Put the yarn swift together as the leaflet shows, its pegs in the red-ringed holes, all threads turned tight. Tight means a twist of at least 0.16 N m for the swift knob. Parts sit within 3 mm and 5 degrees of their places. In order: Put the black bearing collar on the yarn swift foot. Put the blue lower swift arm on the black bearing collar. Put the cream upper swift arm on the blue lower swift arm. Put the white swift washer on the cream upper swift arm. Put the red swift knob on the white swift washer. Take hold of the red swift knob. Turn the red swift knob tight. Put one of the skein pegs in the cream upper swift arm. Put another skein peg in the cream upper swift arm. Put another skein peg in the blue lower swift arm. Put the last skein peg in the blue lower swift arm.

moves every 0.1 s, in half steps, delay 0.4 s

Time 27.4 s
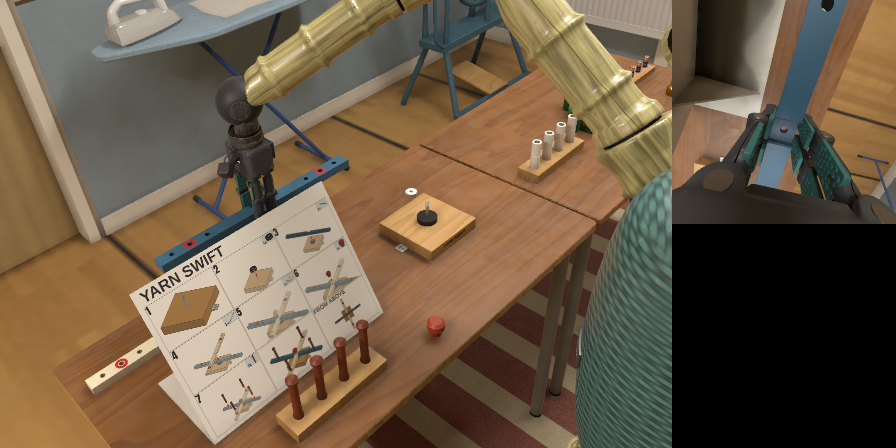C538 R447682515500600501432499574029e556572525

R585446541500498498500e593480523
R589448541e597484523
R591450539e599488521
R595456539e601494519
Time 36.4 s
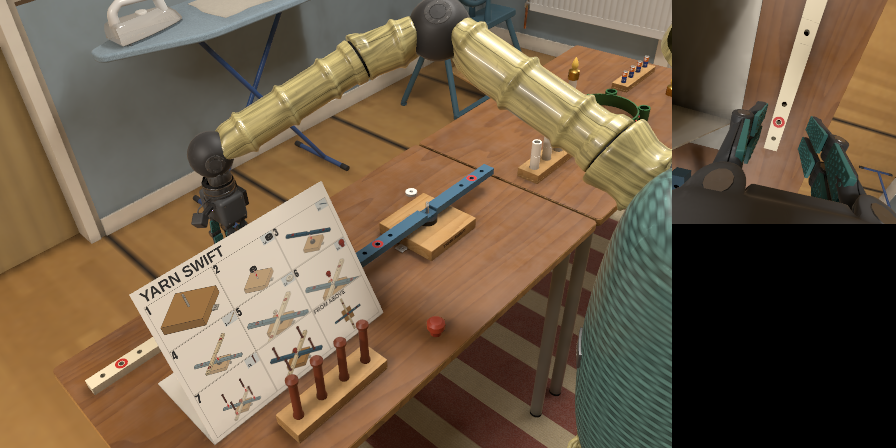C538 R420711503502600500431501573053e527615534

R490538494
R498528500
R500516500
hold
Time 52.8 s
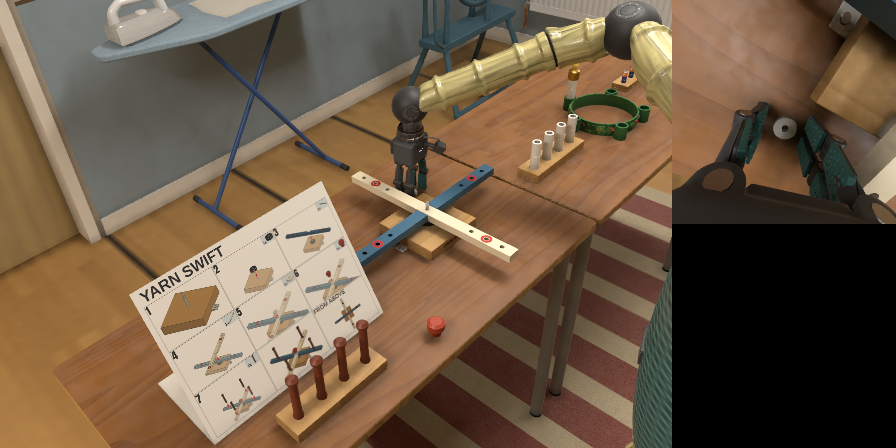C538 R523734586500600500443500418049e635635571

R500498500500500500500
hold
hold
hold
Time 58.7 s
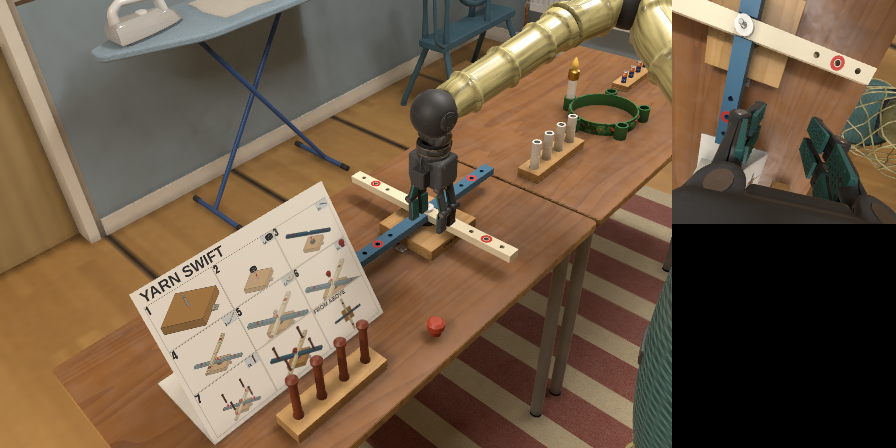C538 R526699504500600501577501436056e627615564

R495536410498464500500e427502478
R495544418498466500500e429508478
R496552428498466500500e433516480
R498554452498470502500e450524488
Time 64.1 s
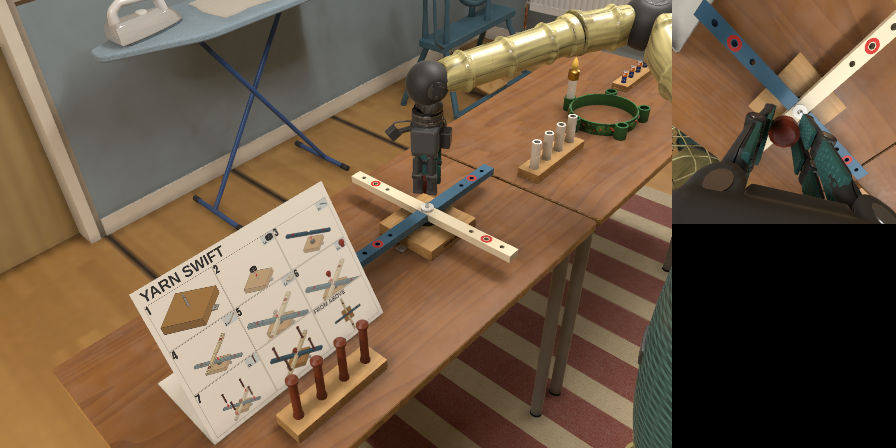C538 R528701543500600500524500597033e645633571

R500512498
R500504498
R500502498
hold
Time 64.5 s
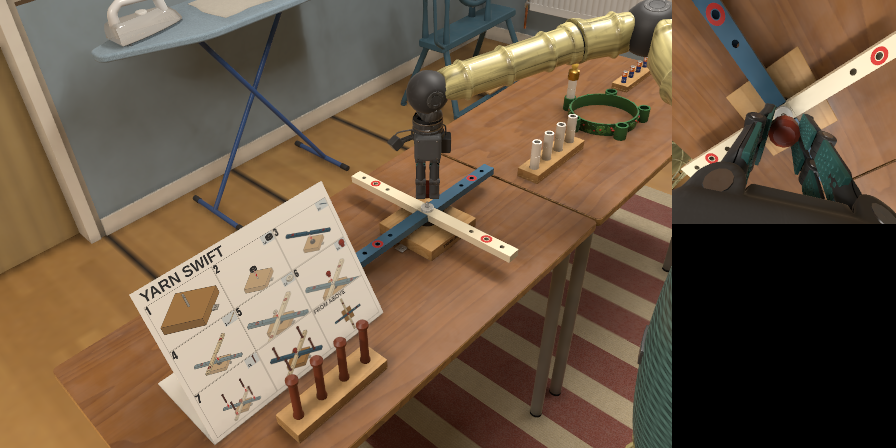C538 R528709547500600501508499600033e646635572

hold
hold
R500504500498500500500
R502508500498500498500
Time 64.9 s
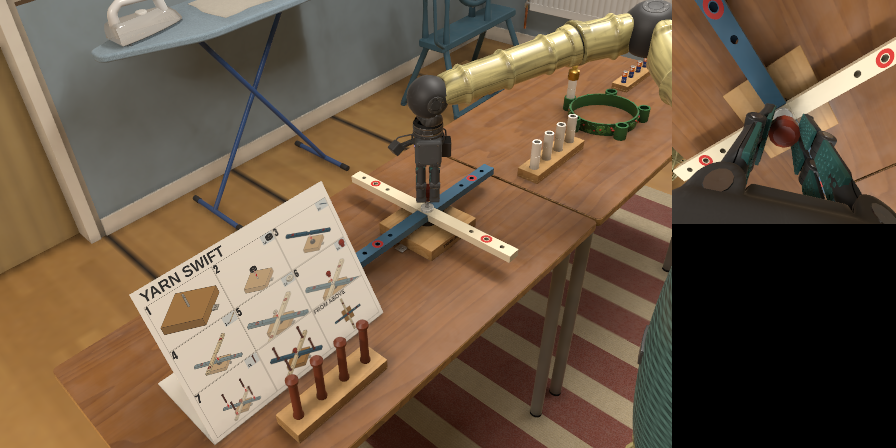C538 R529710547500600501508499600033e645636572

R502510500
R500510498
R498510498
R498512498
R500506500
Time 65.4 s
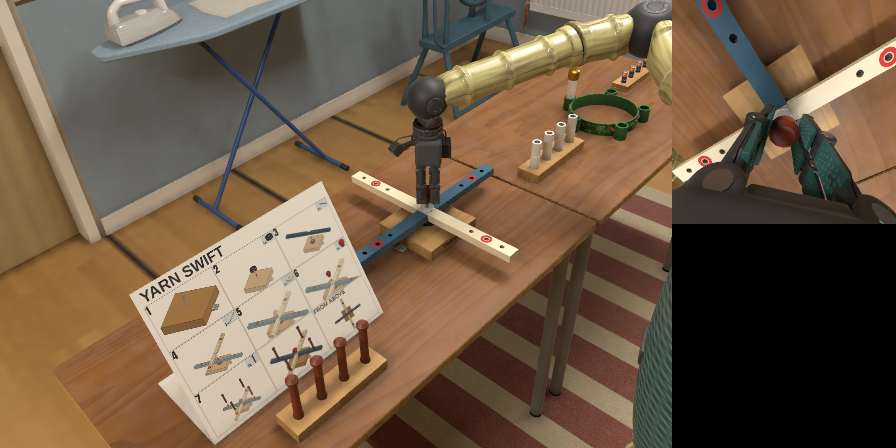C538 R529711548501600500508500600033e645636572

R500504500e502510502
hold
hold
R500504500500542500500
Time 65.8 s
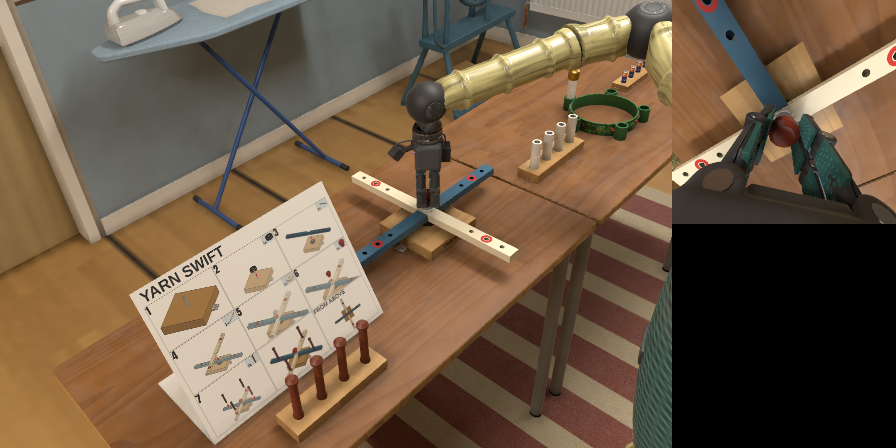C538 R529713547501600500508500600033e645636572

R500504500500584500500
R500504500500598500500e500494498
R500504500502600500500e500500500
R500504500502600500500
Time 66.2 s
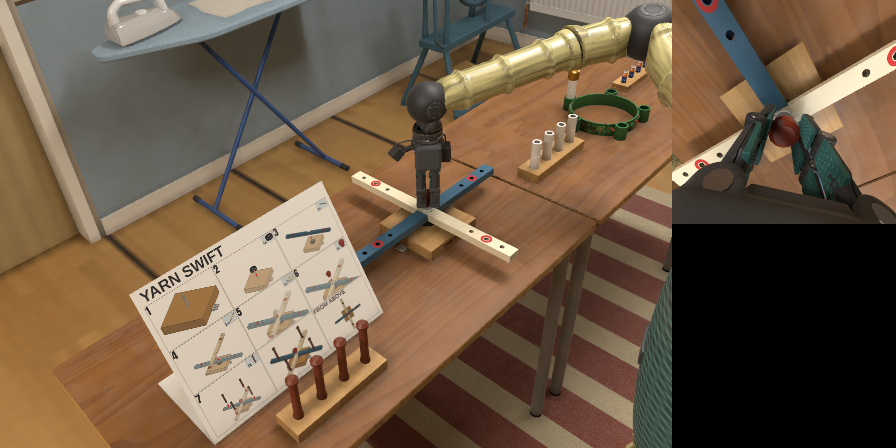C538 R529713547501600500512500599033e645637572

R500504502500600500500e500498500
R500504502500600500500
R500504502500600500500
R500504502500600498500e496492498
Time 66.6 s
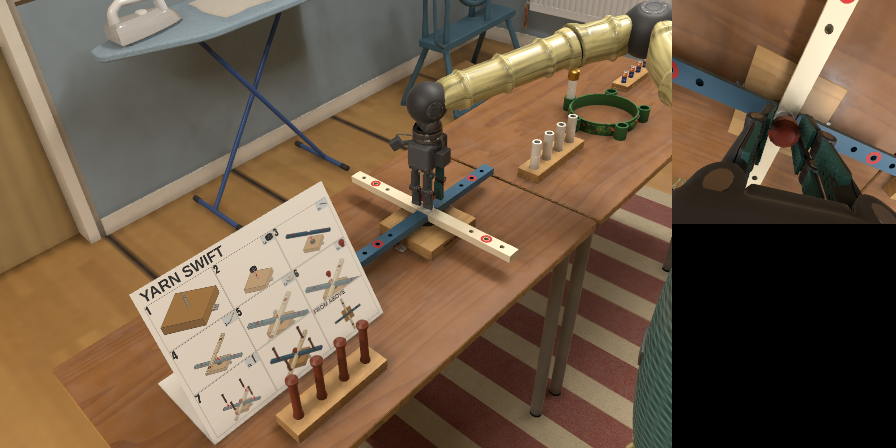C538 R529713547501600500576499565033e645635572

R502504502500600498500
R502504502502600500500e502500500
R502504502502602498500
R502504502500602498500
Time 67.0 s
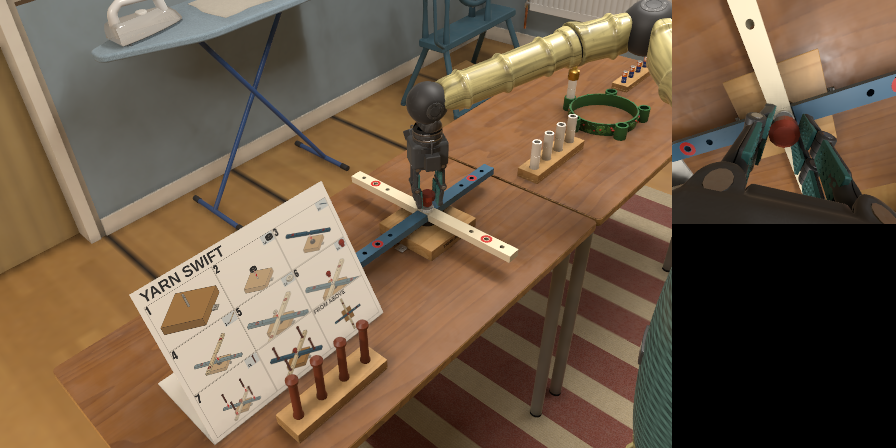C538 R528713547501600499600499496032e644634572

R502504500500600500500e500494498
R502504500500600498500
R504504500500600498500e500498500
R504504500502600498500
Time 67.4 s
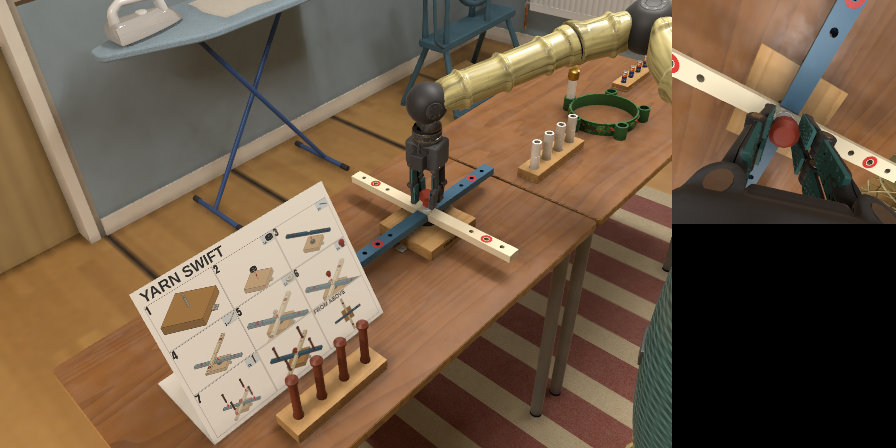C538 R528713547501600499569499428032e644632571

R504504500500600498500
R504504500500600498500e498494498
R504504498500600498500
R504504498500600498500e498492498
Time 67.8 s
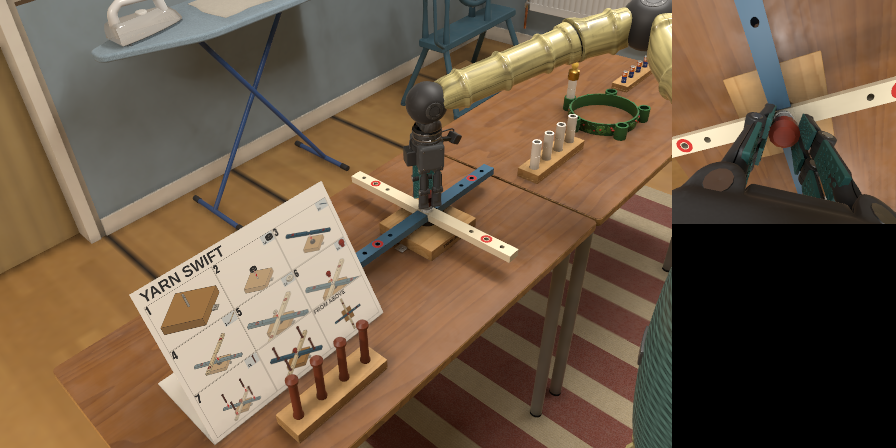C538 R528713547501600500500500400032e644631571

R502504498500600498500
R502504498500600498500e496492498
R502504498500600498500
R502504498500600498500e498492498
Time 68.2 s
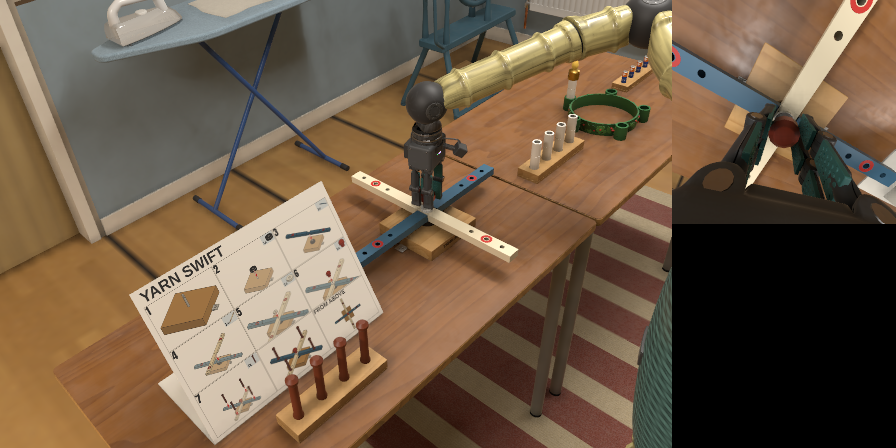C538 R528714547501600500425500434032e644629570

R502504498500600498500
R502504498500574498500
R502504498500534498500e498500500
hold
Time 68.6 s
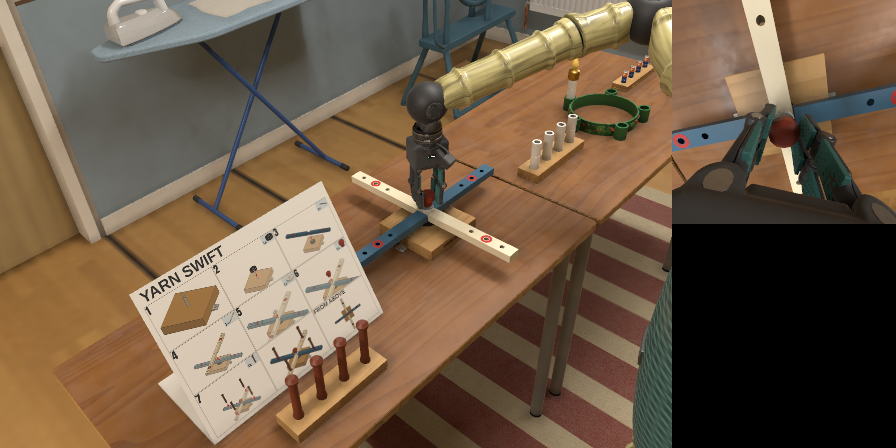C538 R528714548500600500400500494032e643627570

hold
R500504498500500498513
R500504498500492498500
R500502498500458498500
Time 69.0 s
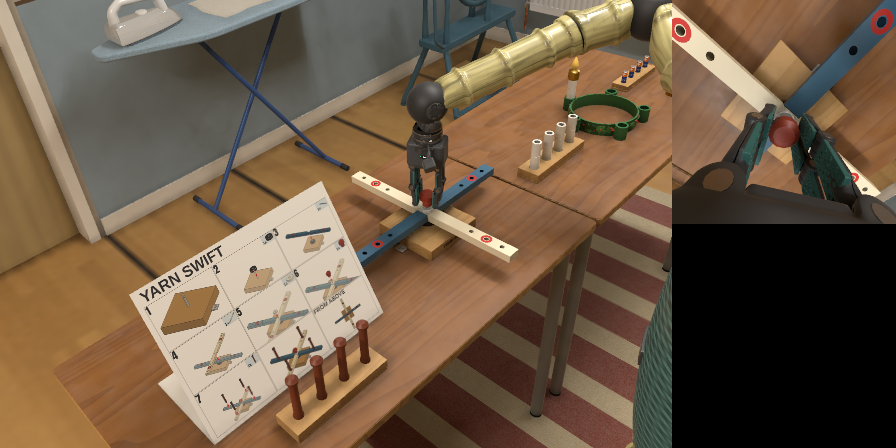C538 R528714548500600500407500536032e643626569

R500498498500422500500e504512504
R500498498500404500500
R500500500500400500500
R500500500500402500500e502510502
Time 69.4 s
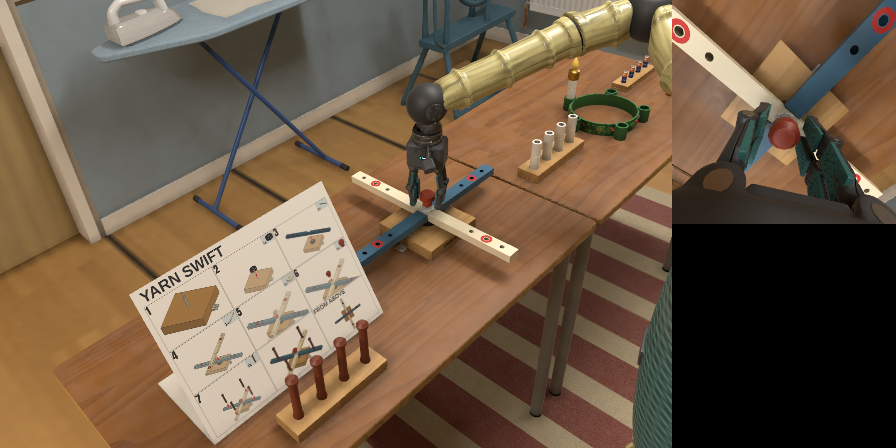C538 R529714547501600500403501523045e643626569

R500498498500402500500
R500498498500402500500e504514504
R500498498500400500500
R500502500498400500500
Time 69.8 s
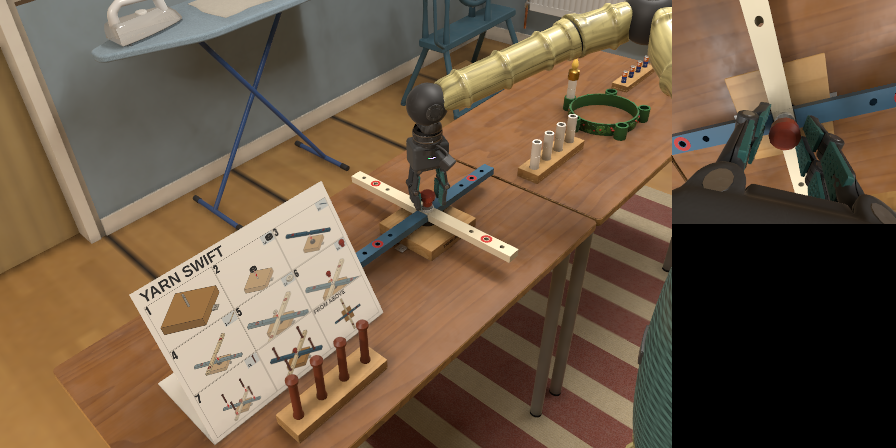C538 R529714547501600500413501451045e643628570

R500498500498402500500e502510502
R500498498500402500500
R500500498500402500500e500510502
R500500498500402500500
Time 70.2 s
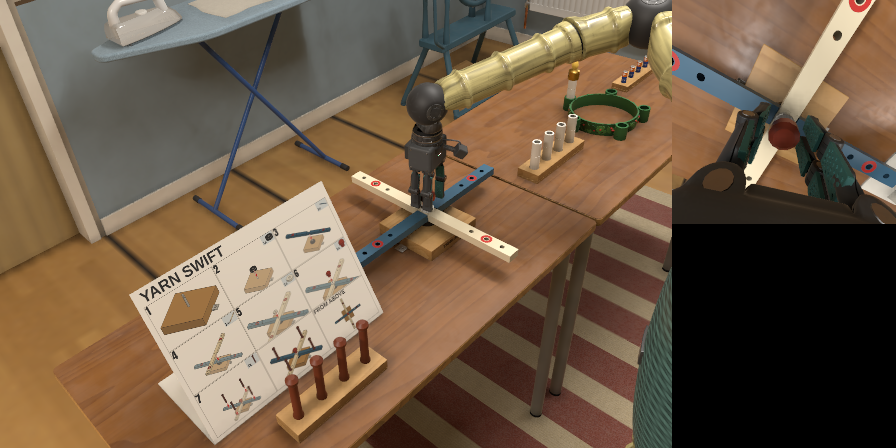C538 R529714547501600500462500407045e644630571

R500500500500402500500e500508502
R500498500500402500500
R500500500500402500500e502508502
R500500498500400500500
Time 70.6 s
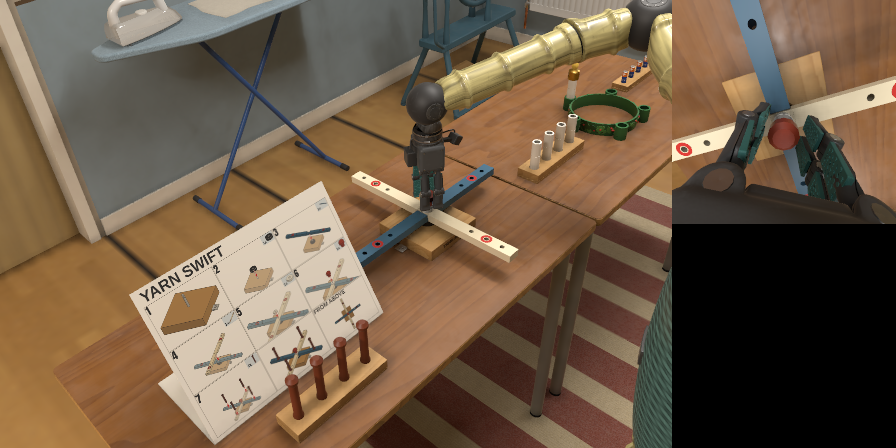C538 R529714547501600499544499410045e644632571

R500500498500400500500e502510502
R498498498500402502500
R500500500500402500500e502510502
R500498500500402500500
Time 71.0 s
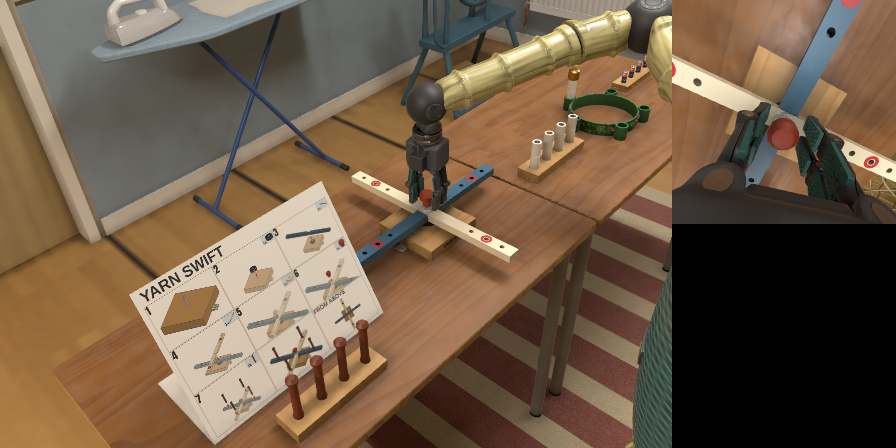C538 R529714547501600500590499456045e644634571

R500500498498402500500
R500500498500400500500e502508502
R500498498500400500500
R500500500500402500500e502508502
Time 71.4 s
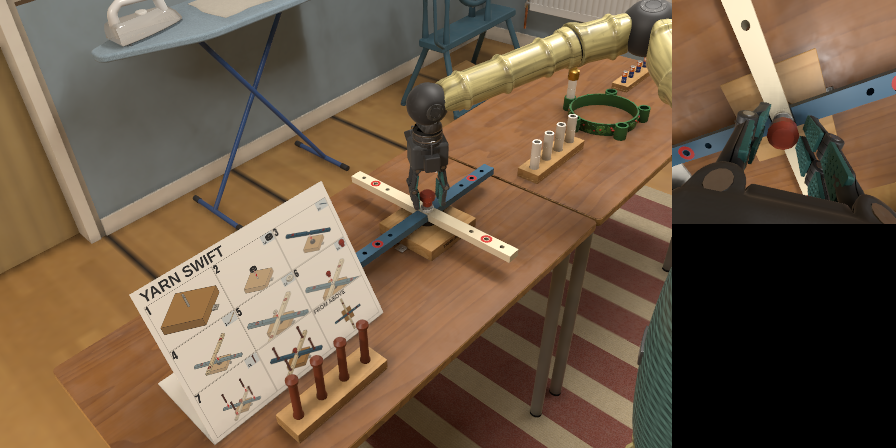C538 R529714547501600500595499531045e645635572

R498498500500402500460
R500500498500428500460
R500500498500470500460
R502500500500494500490
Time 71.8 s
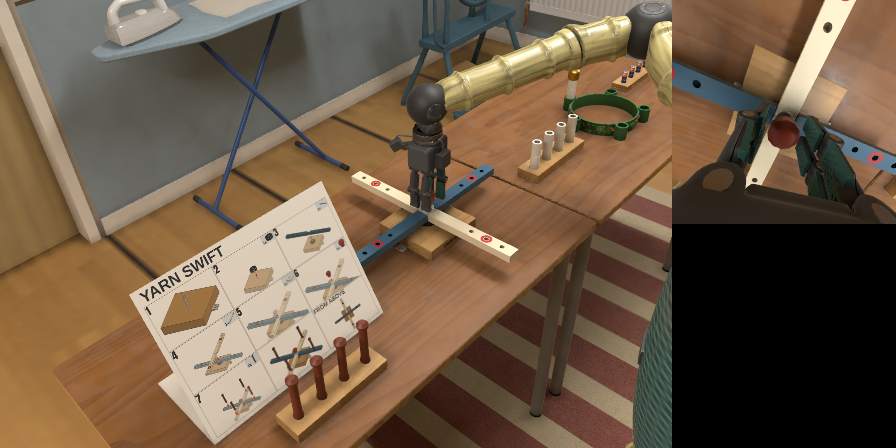C538 R529714547501600500548499588045e645637572

R502500500500500500490
R502500500500500500490
hold
hold
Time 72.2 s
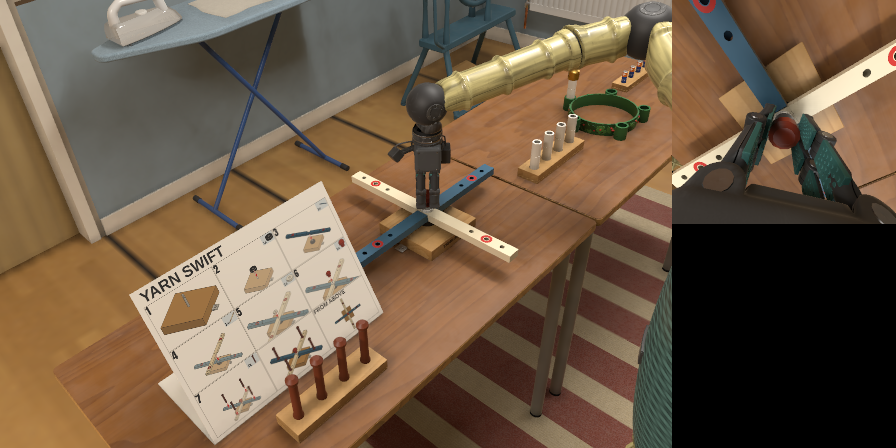C538 R528714547501600500508500600032e645637572

hold
R500500500500544500500e500504500
R500500500500586500500
R502500500500598500500e502500500
R502500500500600500500
R502500500500600500500
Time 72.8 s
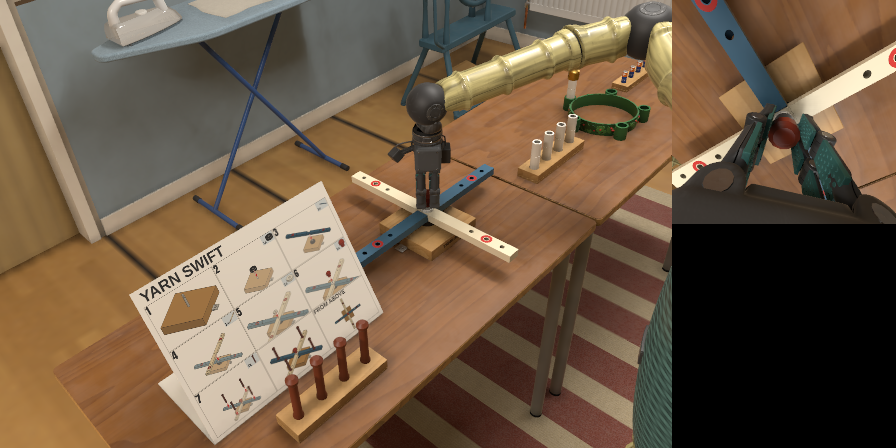C538 R528714547501600500529500596032e645637572

R502500500500600500500e500492498
R502500500500600500500
R502500500500600500500e502500500
R502500500500600500500
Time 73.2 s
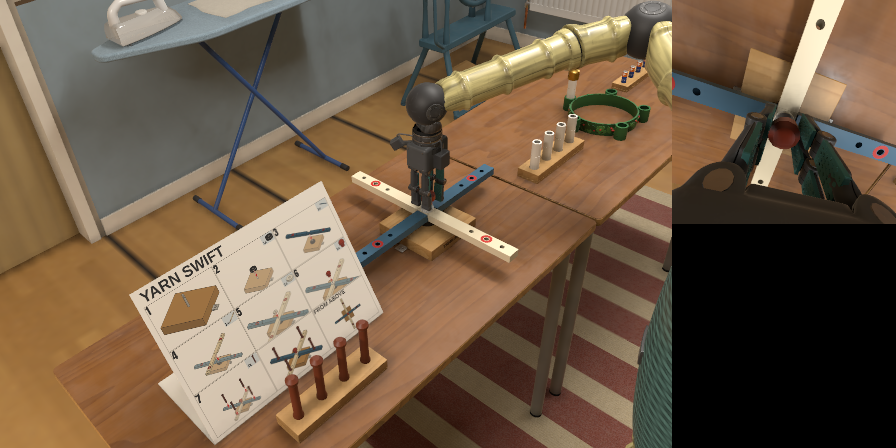C538 R528714547501600500587499550032e644636572

R502500500500602500500
R502500500502602498500e496492498
R502500500502600498500
R502500500500600500500e502498500
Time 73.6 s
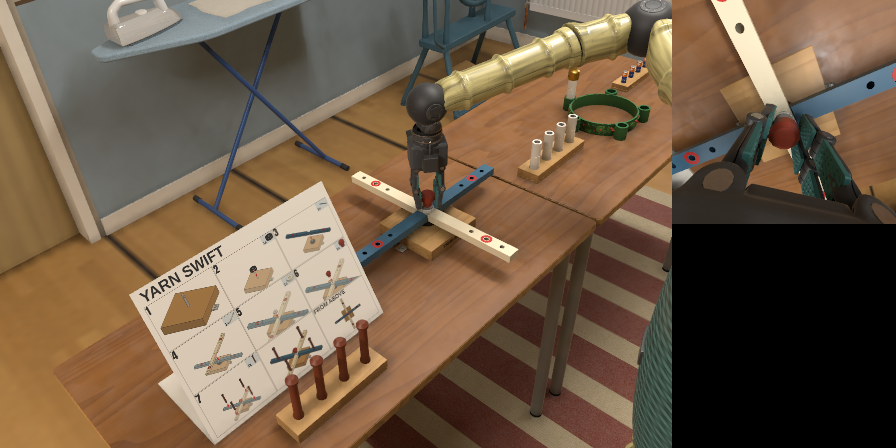C538 R528714547501600499597499477032e644635572

R502500500500600498500
R502500500500600498500
R502500500502600500500e500494498
R502500500500600498500
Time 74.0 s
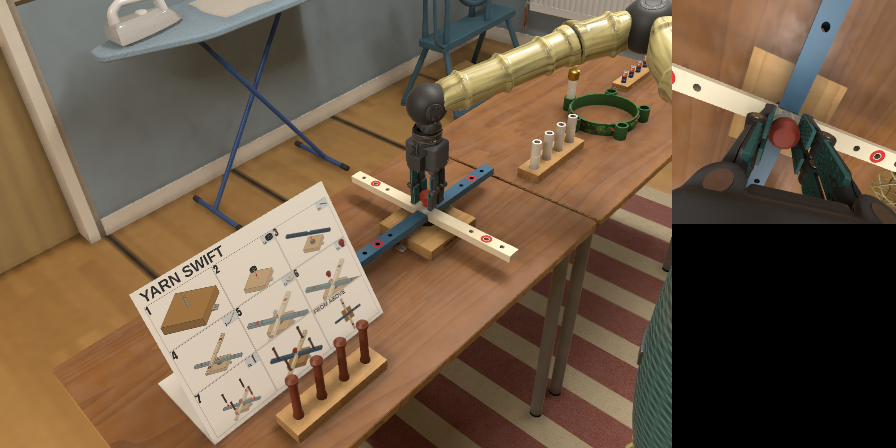C538 R528714547501600500562499421032e644633571

R502500500500600498500e498492498
R502500498502600498500
R502500498500600498500e498490498
R502500498500600498500
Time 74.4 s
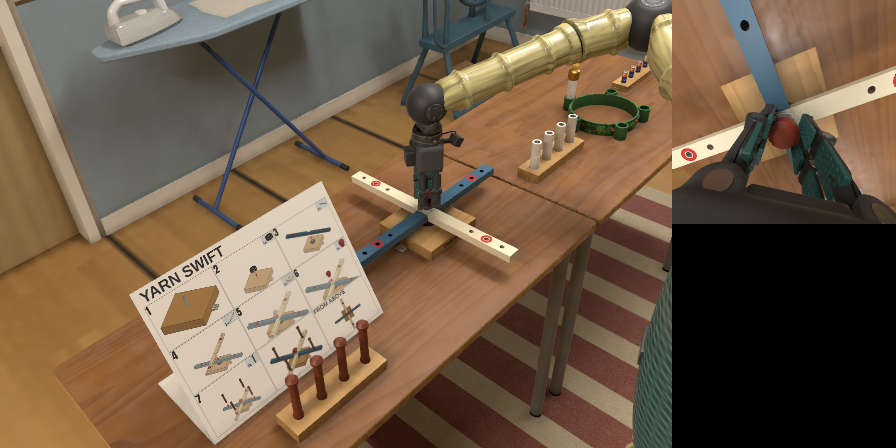C538 R528714547501600499491500400032e644631571

R502500498500600498500e498492498
R502500498500602498500
R502500498500600498500e496492498
R502500498500600498500
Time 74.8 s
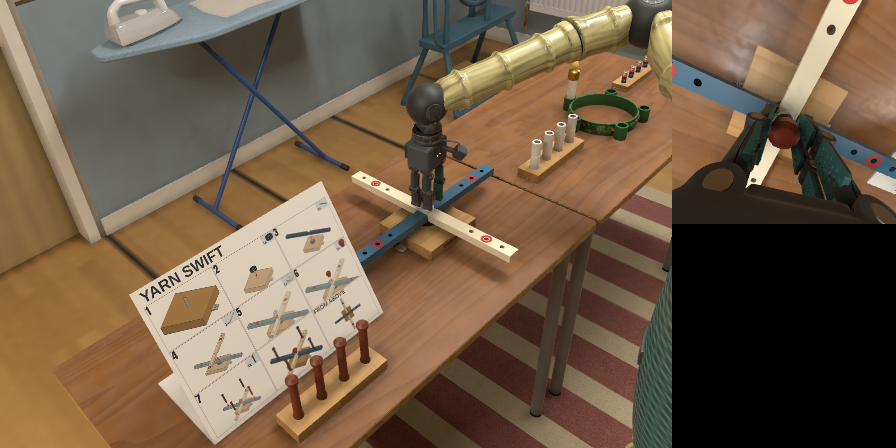C538 R528714547501600500425500434032e644629570

R502500498500600498500e496490498
R502500498500574498500
R502500498500534498500
hold
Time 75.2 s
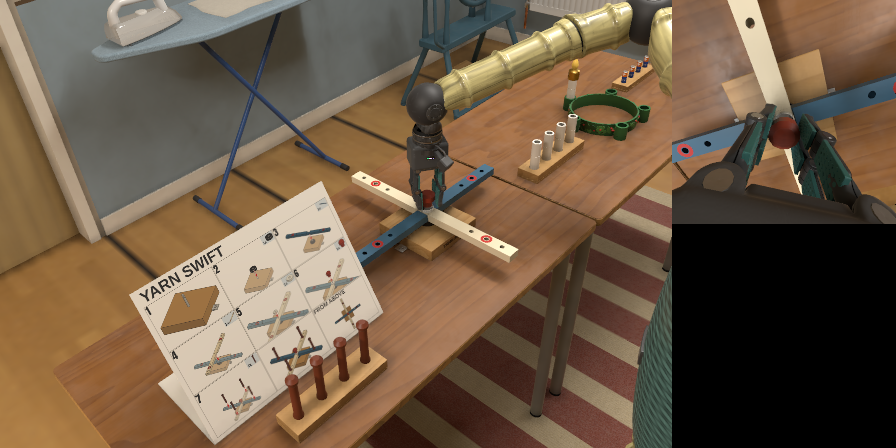C538 R528714547500600500400500504032e643627570

hold
R502500498500500498513
R502500498500492498500
R500500498500458498500
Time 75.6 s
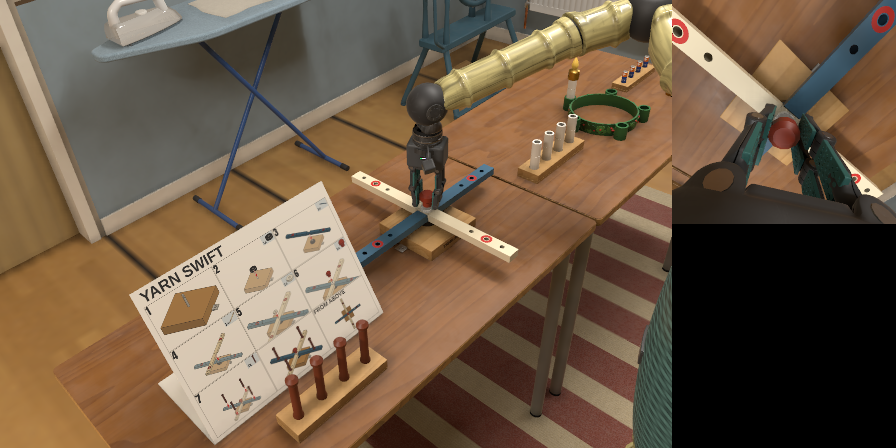C538 R528714547500600500407500537032e643626570

R500500498500422500500e500512502
R500500500500404500500
R500500500500402500500e502514504
R498498498500402500500
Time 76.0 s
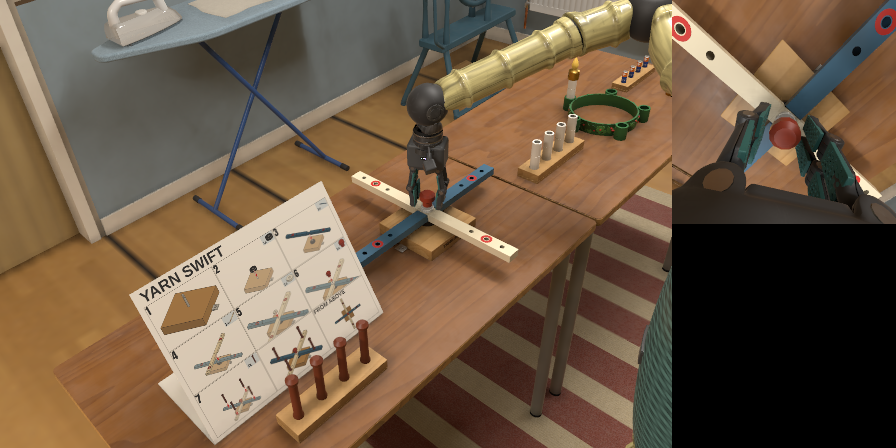C538 R529714547501600500403501523045e643626569

R500500498500400500500e500510502
R500498498500400500500
R500500500500402500500e500510502
R500500500500402500500
